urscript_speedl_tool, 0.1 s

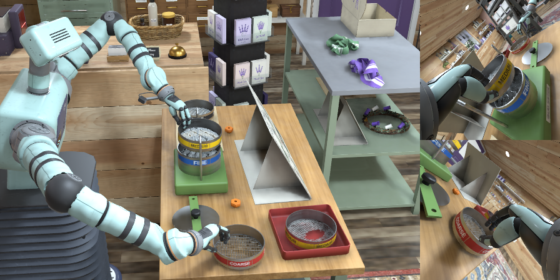R 14 991 1115, 37 87 33, 65 -50 58, 22, tips 12 22 104, 18 57 105, 3 57 105. L -102 889 1610, 25 94 -22, -72 33 61, 0, tips 13 -33 104, 17 -44 105, 4 -45 105. Base. Camera 1847, 0 51 86, 100 1 0

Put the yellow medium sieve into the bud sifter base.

speedl(in_tool([0.000, 0.000, 0.000, 0.00, 0.00, 0.00]), a=5) # right
rq_move(185) # right
set_thumb([0.000, 0.000, 0.000]) # right
set_index([0.000, 0.000, 0.000]) # right
set_middle([0.000, 0.000, 0.000]) # right
speedl(in_tool([-0.012, 0.003, 0.006, -0.04, 0.08, 0.38]), a=5) # left
rq_move(255) # left
set_thumb([0.000, 0.000, 0.000]) # left
set_index([0.000, 0.000, 0.000]) # left
set_middle([0.000, 0.000, 0.000]) # left
set_base([0.000, 0.000, 0.00])
